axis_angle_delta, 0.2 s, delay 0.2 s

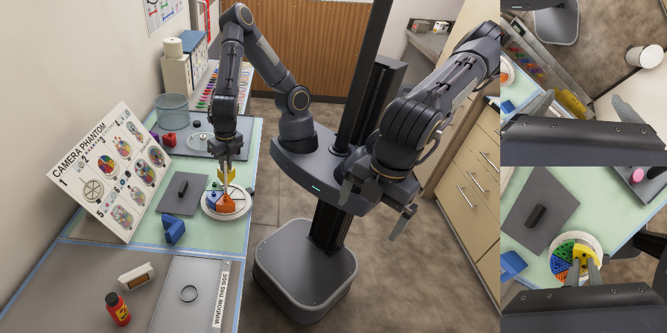R 410 -160 132, 0 0 -100, -100 1 0, 15. L 397 323 307, 0 0 -100, 0 100 0, 110. Base. Camera 854 459 758, -52 -58 -63, -76 64 4

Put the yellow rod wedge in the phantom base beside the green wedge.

right position: 0.1 -0.1 -3.8; rotation: -0.04 0.19 -0.98 0.8; gripper: 0.0
left position: 0.0 0.0 0.0
